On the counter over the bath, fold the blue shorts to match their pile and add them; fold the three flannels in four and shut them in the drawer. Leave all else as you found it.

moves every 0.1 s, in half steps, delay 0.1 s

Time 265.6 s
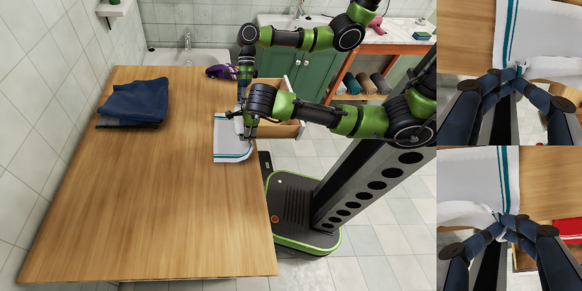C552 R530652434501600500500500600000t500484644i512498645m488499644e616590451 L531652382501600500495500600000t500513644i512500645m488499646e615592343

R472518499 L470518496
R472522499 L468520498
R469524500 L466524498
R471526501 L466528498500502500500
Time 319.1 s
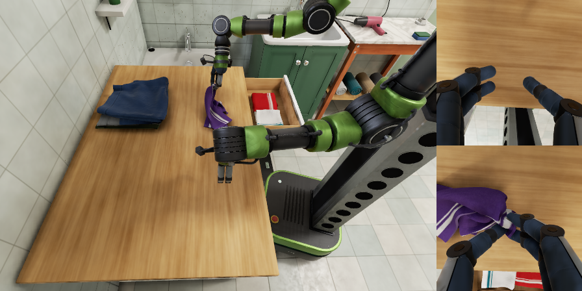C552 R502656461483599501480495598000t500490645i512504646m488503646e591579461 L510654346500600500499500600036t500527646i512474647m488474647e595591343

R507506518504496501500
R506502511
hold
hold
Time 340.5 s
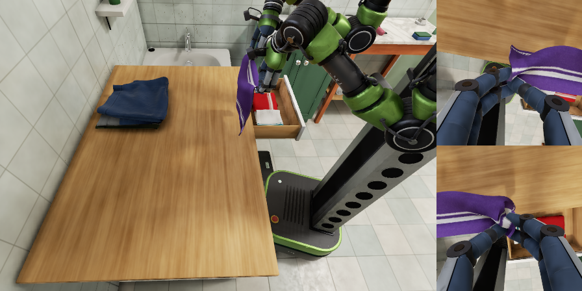C552 R537608443476597500502501600000t500490645i512504646m488504646e628592452 L538608393486599500487498599000t500506644i512497646m488502644e617591340

R487526493502494500500 L489526492501500496500
R483530493502492498500 L484530489501500496500
R479532490502492498500 L480532486501500496500
R478532488502490498500 L477532483499500496500
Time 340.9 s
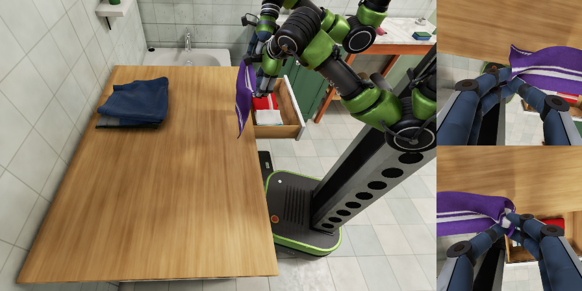C552 R535612442476597500498500600000t500490645i512504646m488504646e627591452 L536612392488599500487498599000t500506644i512497646m488502644e617591340

R477530483502492498500 L477532481
R475530479502492498500 L476530477499500496500
R475528473501492496500 L477528473
R475528469501492496500 L475526469501500496500
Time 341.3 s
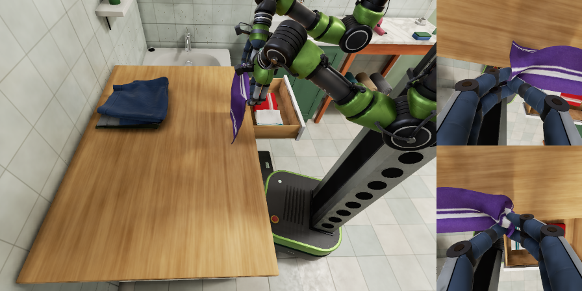C552 R530618440478597500493498600000t500490645i512504646m488504646e624591452 L532618389490600500487499599000t500506644i512497646m488502644e615592342

R475526469501492496500 L476526467
R473524469503494496500 L474526467500500498500
R475522473502494498500 L475524471500500498500
R474520475500494498500 L474522475498500498500
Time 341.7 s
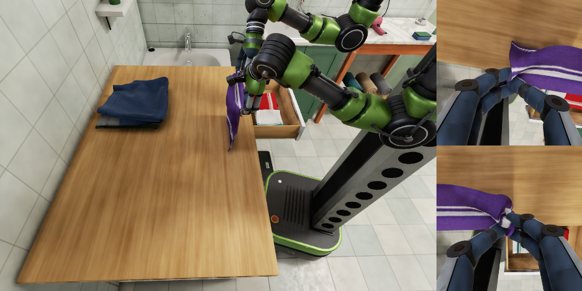C552 R526623434480598500489498599000t500490645i512504646m488504646e618590451 L527623384492600500487499599000t500506644i512497646m488502644e613592343

R477520479500496498500 L476520477
R477518481500496498500 L477518479
R479516482500498498500 L479516480
R481514484500498498500 L481514482500500500500
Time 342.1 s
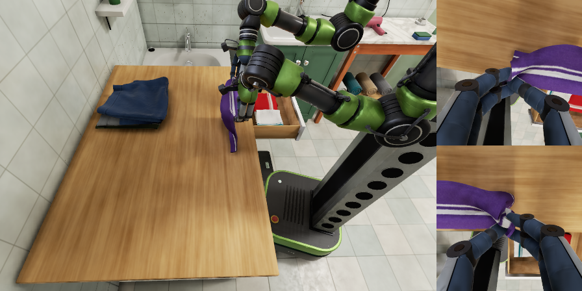C552 R521627431482598500486497599000t500490645i512504646m488504646e613589450 L522627380494600500487499599000t500506644i512497646m488502644e610592344

R482512486500498498500 L483512485
R484510487500498498500 L484510487500500498500
R486508489 L486508489
R487506492 L488506490
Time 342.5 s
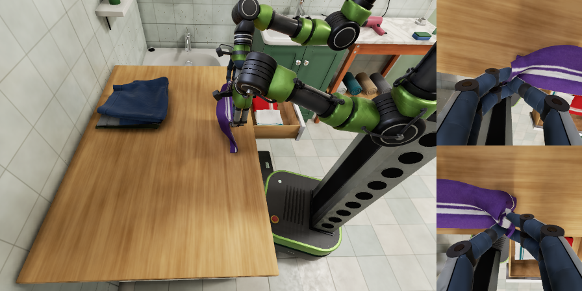C552 R517629428483599500485497599000t500490645i512504646m488503646e609588450 L519629377494600500487499599000t500506644i512497646m488502644e608592345

R493504495
R498502498 L498502498
hold
hold
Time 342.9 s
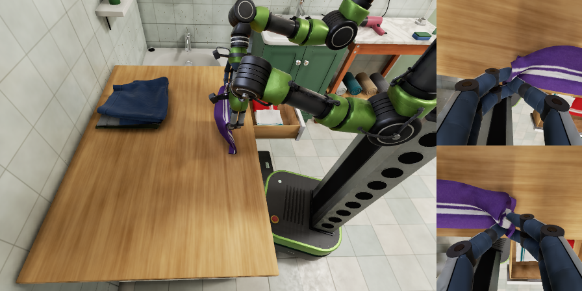C552 R515630427484599500485497599000t500490645i512504646m488503646e607587449 L517630376495600500487499599000t500506644i512497646m488502644e606592345

hold
hold
hold
R502498500500498500500
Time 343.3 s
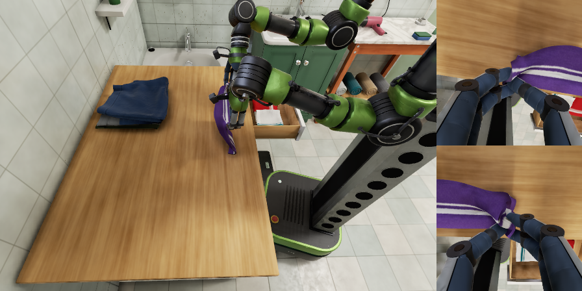C552 R515630427484599500485497599000t500490645i512504646m488503646e607587449 L517631376495600500487499599000t500506644i512497646m488502644e606592345

hold
hold
hold
R508496500 L508496500
R513494498500502500500 L513492498
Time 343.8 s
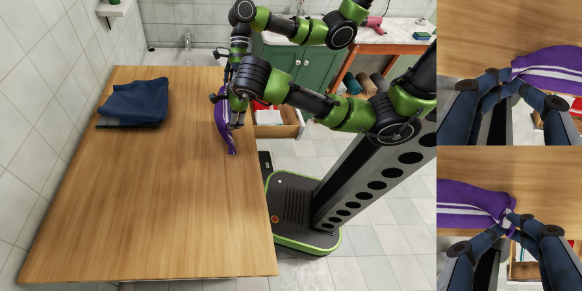C552 R515630427484599500484497599000t500490645i512504646m488503646e607587449 L517631376495600500487499599000t500506644i512497646m488502644e606592345

R519492495 L519488495
R525490495 L523486494
R530488493 L530486493
R534486492498502500500 L534488492
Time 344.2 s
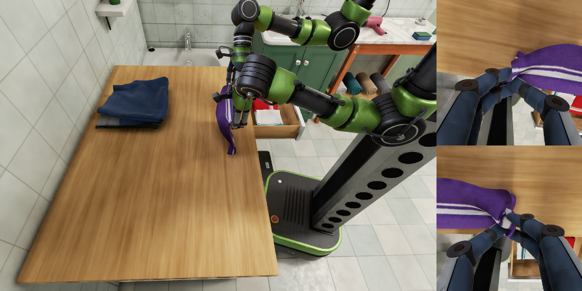C552 R518629426484599500485497599000t500490645i512504646m488503646e609588449 L520629375495600500487499599000t500506644i512497646m488502644e608592345

R540488491 L541488489
R547490490498502498500 L545490488
R551490487500502498500 L551492487
R557494486500504498500 L555494488
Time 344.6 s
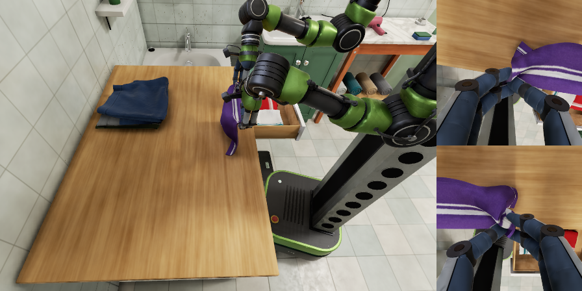C552 R525627424484599499486498599000t500490645i512504646m488504646e615589449 L526627373495600500487499599000t500506644i512497646m488502644e614592344

R564498485 L564498485
R574502483498504498500 L574502483
R583506481498504498500 L585506481498500498500
R591512480499504496500 L591510480
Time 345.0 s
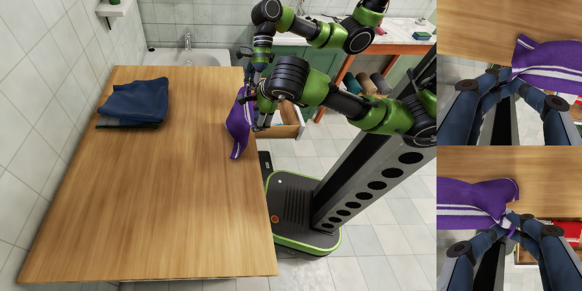C552 R536627421485599500488499599000t500490645i512504646m488504646e624591449 L537627370495600500487499599000t500506644i512497646m488502644e625590343

R589516482499504496500 L589516482499500496500
R583518483499504496500 L583520483
R572524487499502494500 L572524485501500496500
R563528487501500494500 L563530487501500496500
